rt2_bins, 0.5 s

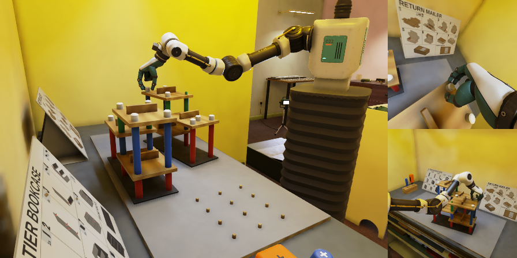R 499 -683 280, 9 4 -100, 26 -97 -2, 31, tips 15 24 124, 24 70 126, 6 69 126, -10 40 66, -22 39 60. Base. Camera 1352 179 450, -78 -55 -30, -58 82 1

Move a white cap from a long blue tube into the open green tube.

0 128 128 129 121 143 131 191 128 132 128 128 123 128 128 124 128 128 128 128 128 128 128 128 128 128
